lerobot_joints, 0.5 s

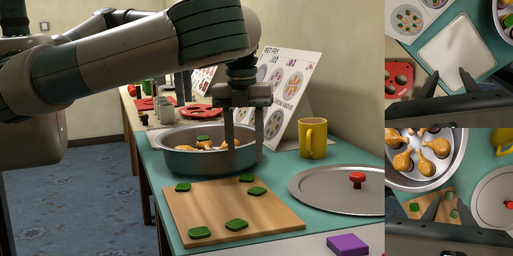R joints 107 43 -104 116 -80 82 9, 537 -199 71, 0 0 -100, 88 -47 0, 52. L joints 121 61 -114 119 -76 86 24, 500 347 113, 0 0 -100, -51 -86 0, 64. Torso joints 564. Base. Camera 243 -1159 391, 17 96 -24, 98 -20 -7
{"right_j1.pos": 107.1, "right_j2.pos": 42.6, "right_j3.pos": -104.2, "right_j4.pos": 116.1, "right_j5.pos": -79.9, "right_j6.pos": 82.3, "right_j7.pos": 9.1, "right_grip.pos": 40, "left_j1.pos": 121.4, "left_j2.pos": 61.4, "left_j3.pos": -114.4, "left_j4.pos": 119.5, "left_j5.pos": -75.8, "left_j6.pos": 86.1, "left_j7.pos": 24.0, "left_grip.pos": 50, "t1.pos": 563.6, "forward.pos": 0.0, "left.pos": 0.0, "turn_left.pos": 0.0}

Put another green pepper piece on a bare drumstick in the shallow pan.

{"right_j1.pos": 106.6, "right_j2.pos": 42.5, "right_j3.pos": -104.4, "right_j4.pos": 116.1, "right_j5.pos": -80.6, "right_j6.pos": 82.0, "right_j7.pos": 9.1, "right_grip.pos": 40, "left_j1.pos": 121.4, "left_j2.pos": 61.4, "left_j3.pos": -114.4, "left_j4.pos": 119.5, "left_j5.pos": -75.8, "left_j6.pos": 86.1, "left_j7.pos": 24.0, "left_grip.pos": 50, "t1.pos": 563.7, "forward.pos": 0.0, "left.pos": 0.0, "turn_left.pos": 0.0}
